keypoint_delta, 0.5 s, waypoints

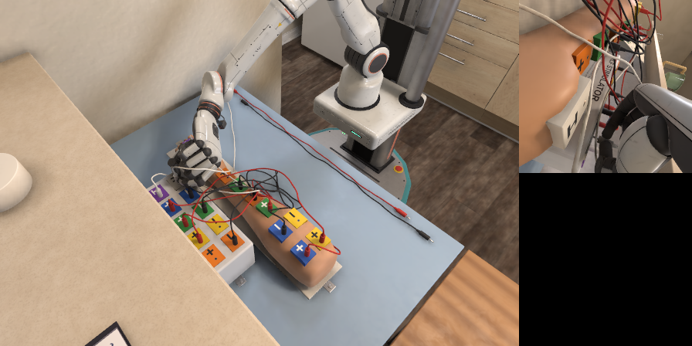R -247 724 553, -75 34 -57, 59 -5 -80, 0, tips 22 54 155, 26 78 158, 9 64 89, -15 61 79, -32 60 72. Base. Camera 860, -3 79 62, 100 3 0

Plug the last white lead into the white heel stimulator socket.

R499506500497501504503500497t505521488i505480487m500500500r500500499l500500499 B500500500
